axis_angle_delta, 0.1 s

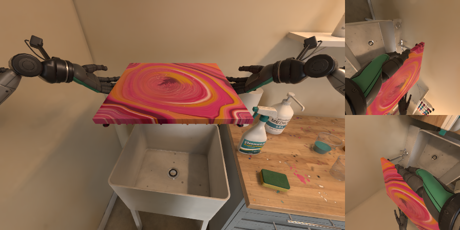R 570 -193 489, 51 85 14, 43 -11 -90, 15, tips 69 88 87, 30 114 118, 5 122 124, -19 114 119, -43 97 103. L 570 189 489, 50 -86 13, -43 -11 89, 16, tips 69 -87 87, 30 -114 118, 6 -122 125, -19 -115 119, -42 -98 103. Base. Head 0 38. Camera 88 0 665, 79 0 -62, 0 -100 0

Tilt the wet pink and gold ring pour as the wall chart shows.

right position: 0.2 0.3 0.4; rotation: -0.71 -0.70 0.00 2.1; gripper: 1.4; thumb: 0.0 0.0 0.0; index: 0.0 -0.1 0.0; middle: 0.0 -0.2 0.1; ring: 0.0 0.0 0.0; little: 0.1 -0.1 0.1
left position: 0.3 0.3 -0.4; rotation: -0.69 -0.69 0.23 2.2; gripper: 1.5; thumb: 0.0 0.0 0.0; index: 0.0 0.0 0.0; middle: 0.1 0.2 0.2; ring: 0.0 0.0 0.0; little: 0.0 0.2 0.1
base: 0.0 0.0 0.0
